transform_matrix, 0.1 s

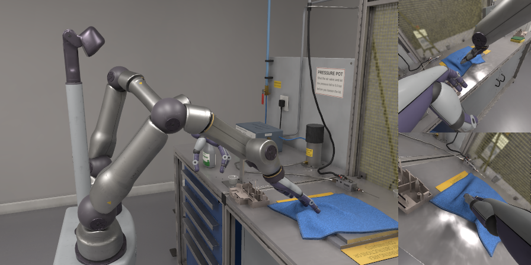R 584 -290 923, -12 -2 -99, 98 14 -12, 35, tips 61 114 82, 33 159 106, 6 174 106, -22 160 106. L 397 -113 1046, -15 -35 -93, -96 29 5, 70, tips 16 -8 137, 26 -94 138, 6 -94 138, -16 -95 134. Camera 70 -1231 1443, 25 94 -23, 97 -25 -1
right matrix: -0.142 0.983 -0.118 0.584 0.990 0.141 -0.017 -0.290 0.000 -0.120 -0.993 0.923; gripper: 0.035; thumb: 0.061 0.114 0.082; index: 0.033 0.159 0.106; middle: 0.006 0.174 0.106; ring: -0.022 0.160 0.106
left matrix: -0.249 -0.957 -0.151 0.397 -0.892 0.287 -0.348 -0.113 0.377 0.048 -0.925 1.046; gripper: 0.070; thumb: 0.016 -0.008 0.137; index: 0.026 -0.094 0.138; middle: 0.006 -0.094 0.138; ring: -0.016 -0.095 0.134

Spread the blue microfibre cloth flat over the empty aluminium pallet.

right matrix: -0.142 0.976 -0.166 0.580 0.990 0.141 -0.020 -0.290 0.004 -0.168 -0.986 0.919; gripper: 0.019; thumb: 0.061 0.114 0.083; index: 0.033 0.158 0.106; middle: 0.005 0.156 0.125; ring: -0.022 0.159 0.107
left matrix: -0.249 -0.957 -0.151 0.398 -0.892 0.287 -0.348 -0.113 0.377 0.048 -0.925 1.045; gripper: 0.069; middle: 0.005 -0.094 0.138; ring: -0.016 -0.096 0.134
